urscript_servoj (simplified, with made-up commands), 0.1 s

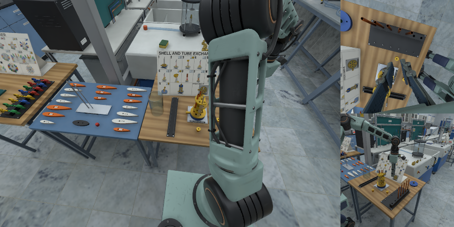R joints -27 35 -63 99 34 68 14, 482 -157 252, -1 1 -100, -86 -50 0, 22. Torso joints 378. Base. Camera -7 144 705, 58 7 -81, 12 -99 0
servoj([-0.4638, 0.6089, -1.1079, 1.7284, 0.5876, 1.1887, 0.2357])
rq_move(215)
set_torso([0.378])
set_base([0.000, 0.000, 0.0000])

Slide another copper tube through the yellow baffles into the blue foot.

servoj([-0.3408, 0.6326, -1.0878, 1.7276, 0.6085, 1.1614, 0.1220])
set_torso([0.377])
